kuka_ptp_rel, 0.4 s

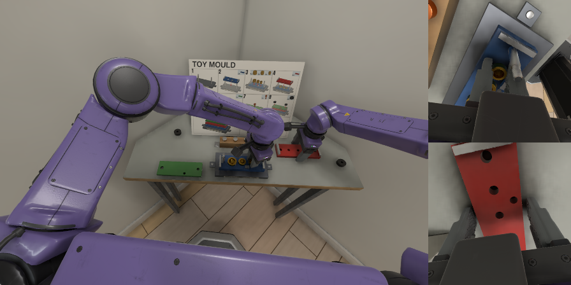R joints 112 51 46 98 80 74 -75, 515 -296 834, 1 0 -100, -100 -6 -1, 71. L joints 114 -9 57 84 -39 -69 29, 429 -104 866, 0 0 -100, -92 -40 0, 21. Torso joints 719. Base. Camera 121 7 1423, 56 6 -83, 11 -99 0

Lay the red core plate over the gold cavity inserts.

R: PTP_REL {A1 0.88, A2 0.15, A3 0.03, A4 0.43, A5 0.07, A6 0.85, A7 -0.19}
R: GRIP(47.6)
L: PTP_REL {A1 1.04, A2 0.61, A3 0.47, A4 0.86, A5 0.63, A6 -0.51, A7 0.19}
L: GRIP(38.2)
